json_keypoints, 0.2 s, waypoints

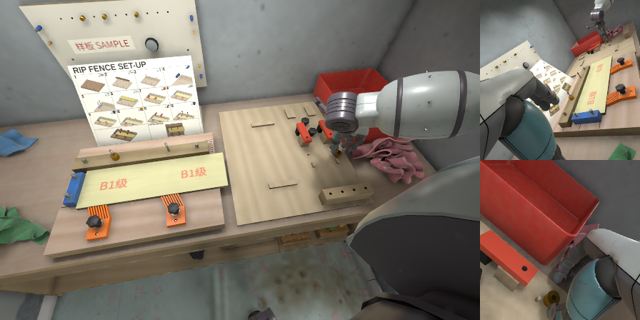R 410 -593 55, 0 0 -100, -13 -99 0, 32, tips 21 32 153, 33 84 155, 9 85 154. L 636 511 241, 9 -33 -94, -22 91 -35, 119, tips 21 14 152, 30 -130 154, 6 -130 154. Base. Head -27 54. Camera 144 -34 653, 53 -27 -81, -46 -89 0
{"right": {"points": [410.8, -593.4, 175.4, 413.5, -567.4, 55.4, 406.9, -619.4, 55.5], "thumb": [21.4, 31.7, 153.0], "index": [33.4, 84.4, 154.7], "middle": [8.7, 84.6, 154.5]}, "left": {"points": [625.6, 551.2, 354.0, 620.7, 574.5, 217.4, 651.3, 447.7, 265.4], "thumb": [21.4, 13.5, 151.9], "index": [29.9, -129.6, 153.6], "middle": [5.8, -130.2, 154.5]}, "base": [0.0, 0.0, 0.000], "head": [-0.478, 0.937]}

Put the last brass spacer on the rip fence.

{"right": {"points": [410.6, -593.3, 160.4, 413.6, -567.1, 40.4, 406.9, -619.8, 40.5], "thumb": [21.3, 31.6, 152.9], "index": [33.4, 83.7, 154.3], "middle": [8.6, 83.9, 154.5]}, "left": {"points": [625.5, 551.5, 353.6, 620.5, 574.7, 217.0, 651.2, 447.9, 265.0], "middle": [5.8, -130.1, 154.5]}, "base": [0.0, 0.1, 0.000], "head": [-0.464, 0.938]}
